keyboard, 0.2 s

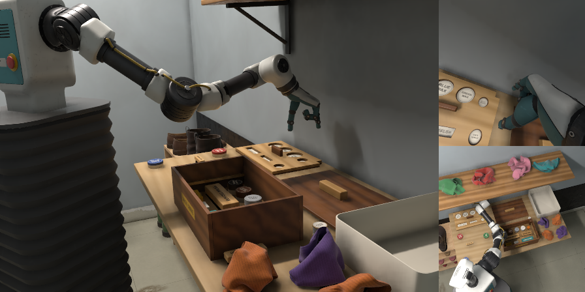R 255 329 1347, -2 99 10, 99 0 16, 53, tips 15 0 126, 15 94 127, 6 43 73, -10 40 65, -22 39 59. Base. Camera 476, -2 27 96, 100 6 0

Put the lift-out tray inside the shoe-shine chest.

> a6 w10 k2 q8 l1 x9 thumb 0 12 1 index 0 -12 1 middle 0 0 -4 ring 0 0 -4 little 1 1 -3
